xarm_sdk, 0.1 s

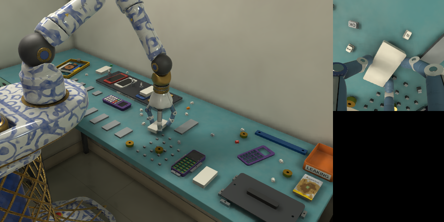R 360 -279 828, 0 0 -100, 8 -100 0, 52, tips 0 -39 147, 26 17 146, -26 17 146. Base. Camera -449 -952 1516, 67 54 -51, 63 -77 2
arm.set_servo_cartesian([359.5, -278.7, 828.4, -179.9, 0.2, 4.7])
arm.set_gripper_position(311)
arm.move_thumb(0.0, -39.2, 146.9)
arm.move_index(26.4, 17.0, 146.2)
arm.move_middle(-26.3, 16.9, 146.0)
base.move(0.0, 0.0, 0.0)

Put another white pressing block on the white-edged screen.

arm.set_servo_cartesian([362.9, -270.8, 860.2, -179.8, 0.2, 4.7])
arm.set_gripper_position(222)
arm.move_thumb(0.0, -32.4, 145.8)
arm.move_index(22.9, 13.4, 145.2)
arm.move_middle(-22.6, 13.3, 145.0)
base.move(-0.2, 0.1, 0.0)
